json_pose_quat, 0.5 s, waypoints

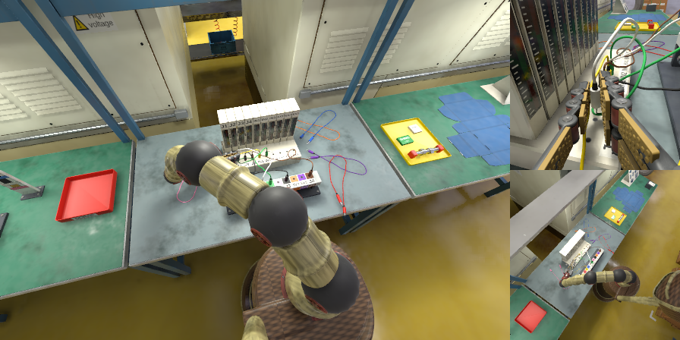R 612 138 118, 25 -95 -19, -97 -26 1, 12. Base. Camera 45 181 921, 50 -12 -86, -23 -97 1
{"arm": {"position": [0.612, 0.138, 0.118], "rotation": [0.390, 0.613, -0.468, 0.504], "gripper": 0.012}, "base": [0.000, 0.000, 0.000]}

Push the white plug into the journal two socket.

{"arm": {"position": [0.614, 0.140, 0.107], "gripper": 0.007}}
